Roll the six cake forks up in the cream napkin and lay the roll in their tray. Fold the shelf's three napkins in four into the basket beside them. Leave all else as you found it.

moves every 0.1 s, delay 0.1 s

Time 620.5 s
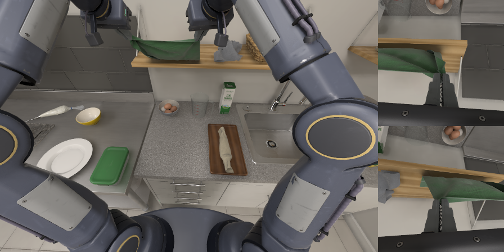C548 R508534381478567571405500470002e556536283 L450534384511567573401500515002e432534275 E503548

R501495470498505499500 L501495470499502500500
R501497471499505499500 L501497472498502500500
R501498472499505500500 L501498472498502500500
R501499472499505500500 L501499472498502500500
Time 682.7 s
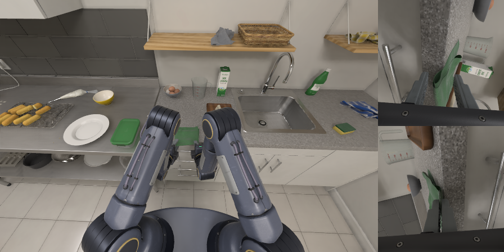C548 R511670373483531594498595468002e525573319 L484672372531530590501405531040e481578326 E503548

hold
L501499500
hold
L500499499500500500493
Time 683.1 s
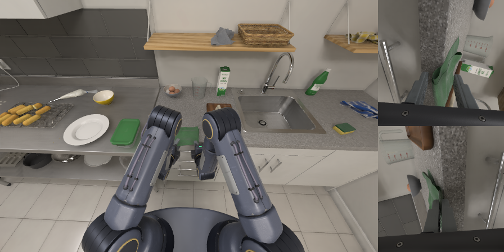C548 R511670373483531594498595468002e525573319 L486672373531529590501405531040e482578326 E503548

L500499499
hold
hold
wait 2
L500499499500500500493
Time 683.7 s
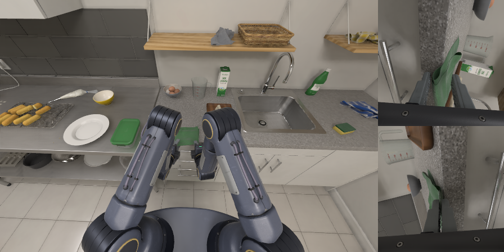C548 R511670373483531594498595468002e525573319 L486672373531530590501405531033e482578326 E503548

L500498499
L500498500500500500494
L500498500
L500498499500500500493
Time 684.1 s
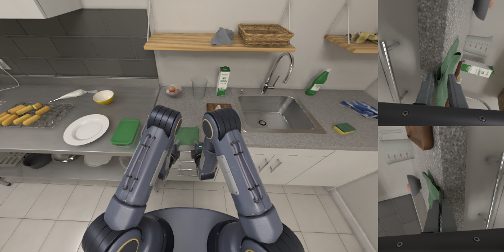C548 R511670373483531594498595468002e525573319 L485671373531530590501405531020e482577325 E503548

L500498499
hold
hold
L500498499500500500495
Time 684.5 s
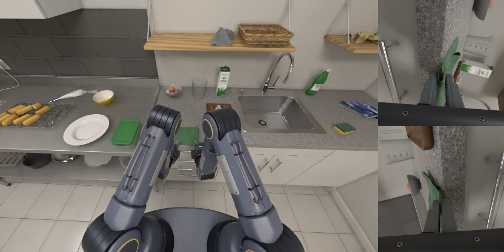C548 R511670373483531594498595468002e525573319 L485671373531530590501405531013e482577325 E503548

hold
hold
hold
L501499499501500500495
